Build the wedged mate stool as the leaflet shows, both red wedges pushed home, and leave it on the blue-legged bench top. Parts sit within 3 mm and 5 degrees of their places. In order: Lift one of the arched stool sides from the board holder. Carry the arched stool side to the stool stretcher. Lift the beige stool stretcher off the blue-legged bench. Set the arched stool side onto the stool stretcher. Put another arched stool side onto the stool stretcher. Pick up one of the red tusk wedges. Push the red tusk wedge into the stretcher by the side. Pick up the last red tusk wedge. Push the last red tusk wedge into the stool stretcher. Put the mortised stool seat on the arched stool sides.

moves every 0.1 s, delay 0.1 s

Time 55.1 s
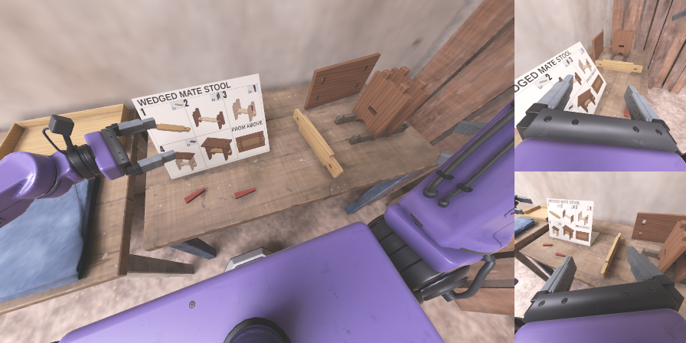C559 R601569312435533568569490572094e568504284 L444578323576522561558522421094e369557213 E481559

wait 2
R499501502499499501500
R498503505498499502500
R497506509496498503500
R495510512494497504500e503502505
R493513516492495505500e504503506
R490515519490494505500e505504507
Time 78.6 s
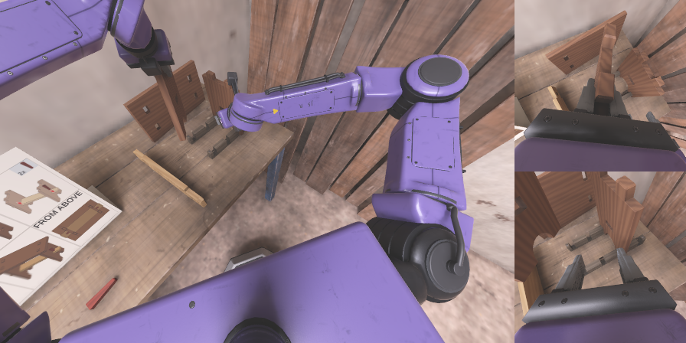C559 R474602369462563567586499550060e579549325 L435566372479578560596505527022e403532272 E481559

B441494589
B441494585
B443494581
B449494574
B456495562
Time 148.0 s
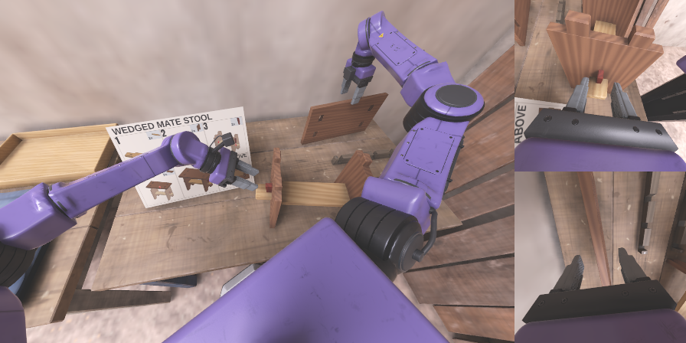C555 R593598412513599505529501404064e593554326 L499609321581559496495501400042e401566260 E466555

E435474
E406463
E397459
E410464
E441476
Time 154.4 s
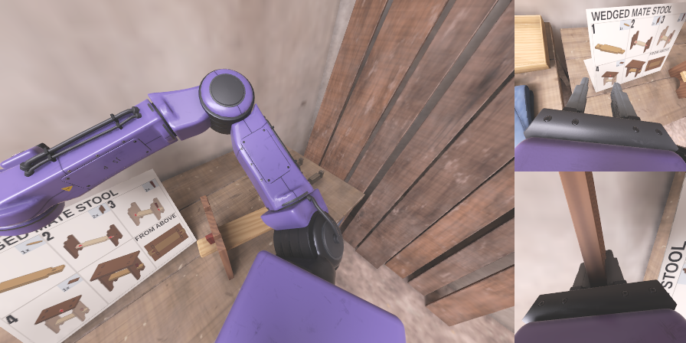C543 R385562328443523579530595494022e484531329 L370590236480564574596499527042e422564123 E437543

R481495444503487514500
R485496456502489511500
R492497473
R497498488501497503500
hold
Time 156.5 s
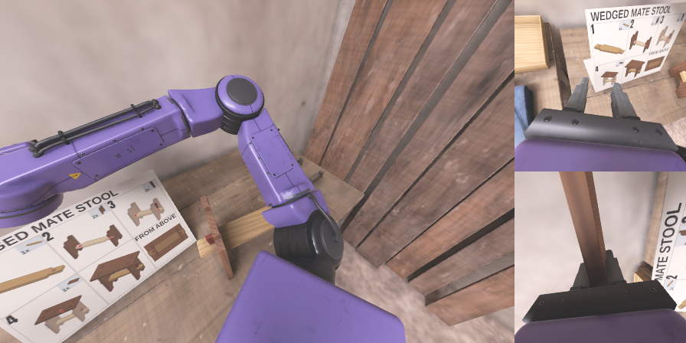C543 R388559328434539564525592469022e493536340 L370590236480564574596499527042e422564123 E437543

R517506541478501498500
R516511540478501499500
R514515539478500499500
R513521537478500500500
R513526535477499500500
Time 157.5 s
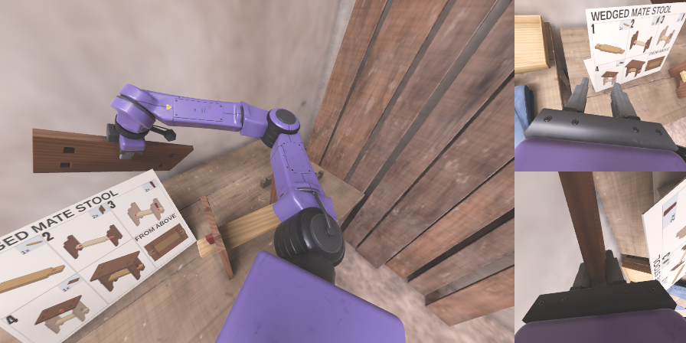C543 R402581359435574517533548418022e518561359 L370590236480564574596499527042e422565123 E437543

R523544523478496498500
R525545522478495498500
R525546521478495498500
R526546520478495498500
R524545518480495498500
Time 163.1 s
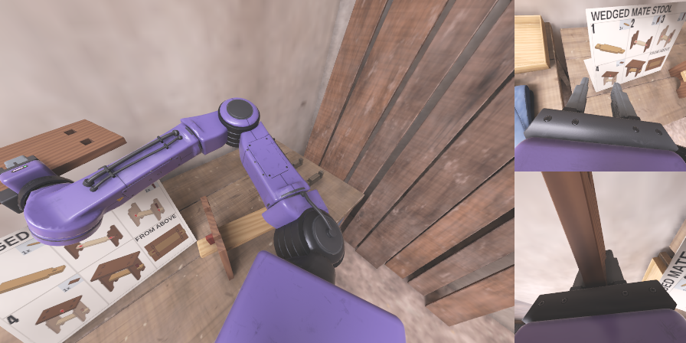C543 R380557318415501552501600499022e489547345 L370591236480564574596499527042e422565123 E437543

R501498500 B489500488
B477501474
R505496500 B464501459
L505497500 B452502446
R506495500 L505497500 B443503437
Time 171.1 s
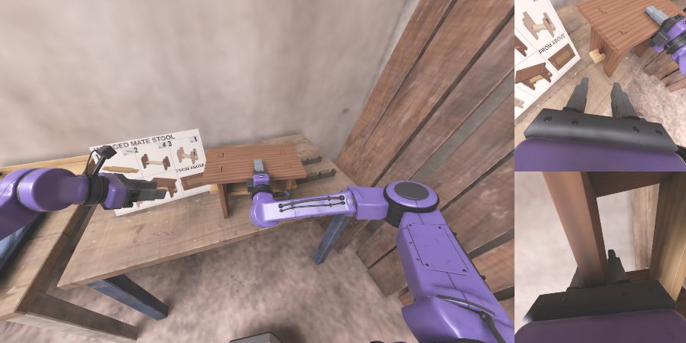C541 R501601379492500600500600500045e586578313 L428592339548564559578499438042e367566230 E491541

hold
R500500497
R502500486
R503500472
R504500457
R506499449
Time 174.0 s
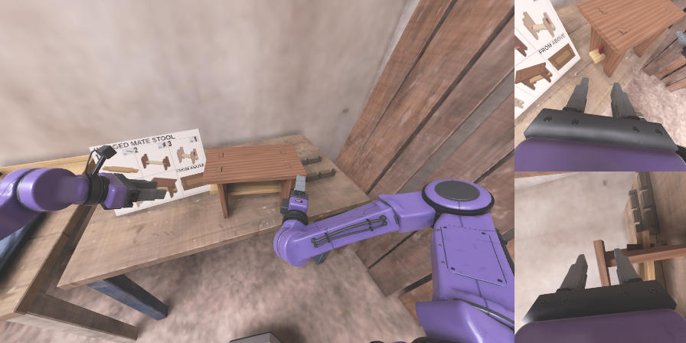C541 R536601354526500597500600500050e599570306 L428592339548564559578499438042e367566230 E491541

B475500500
B462500500
B458500501
B466500501
B481500501
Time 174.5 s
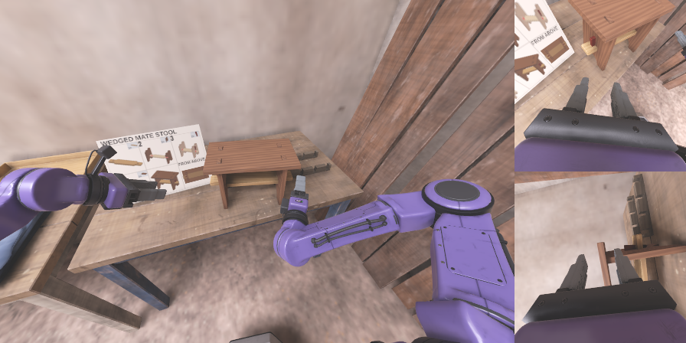C541 R536601355526500597500600501050e599570309 L428592339548564560578499438042e366566234 E491541

hold
hold
hold
hold
hold
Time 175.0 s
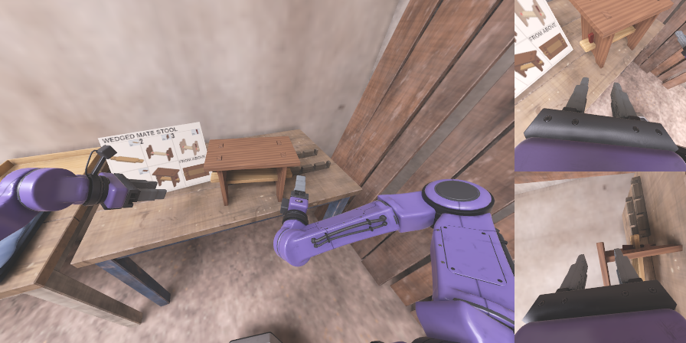C541 R536601354526500597500600500050e600570305 L428593339548564559578499438042e367565230 E491541

hold
hold
hold
hold
hold
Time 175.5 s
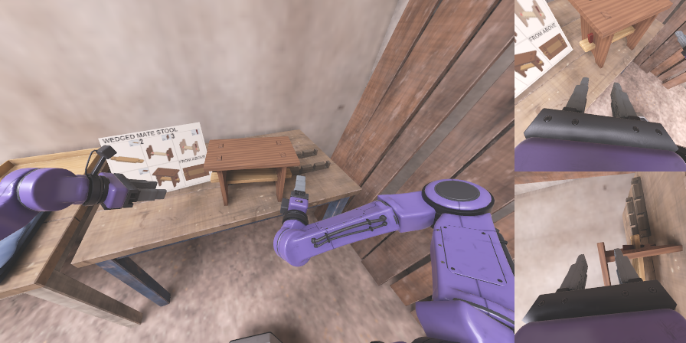C541 R536601354526500597500600500050e599570306 L428593339548564559578499438042e367566230 E491541

hold
hold
hold
hold
hold
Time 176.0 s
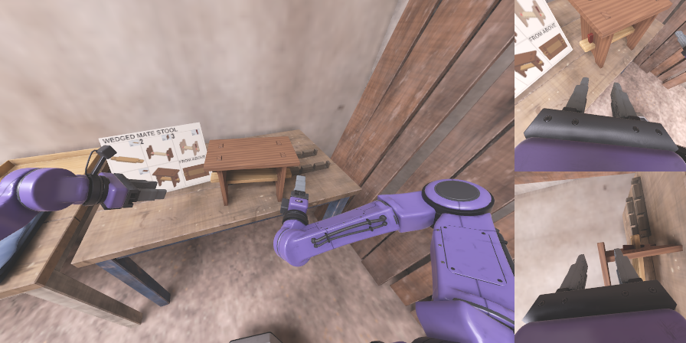C541 R536601354526500597500600500050e599570306 L428592339548564559578499438042e367566230 E491541

hold
hold
hold
hold
hold
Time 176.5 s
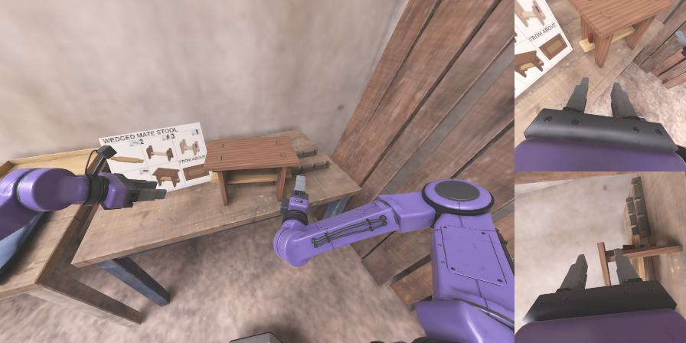C541 R536601354526500597500600500050e599570306 L428592339548564559578499438042e367566230 E491541

done
